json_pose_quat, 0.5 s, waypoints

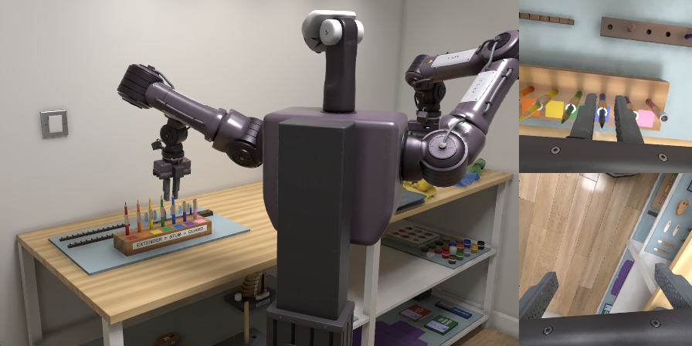R 489 -150 279, 0 0 -100, 0 100 0, 110. L 283 596 144, 7 14 -99, 90 -44 0, 20. Base. Camera -1082 -291 621, 89 38 -24, 39 -92 0
{"right": {"position": [0.489, -0.150, 0.279], "rotation": [0.001, 0.000, -1.000, 0.001], "gripper": 0.110}, "left": {"position": [0.283, 0.596, 0.144], "rotation": [0.042, -0.846, -0.527, -0.067], "gripper": 0.020}, "base": [0.000, 0.000, 0.000]}

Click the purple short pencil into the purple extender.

{"right": {"position": [0.490, -0.150, 0.279]}, "left": {"position": [0.438, 0.622, 0.105], "rotation": [0.036, -0.876, -0.476, -0.065]}}
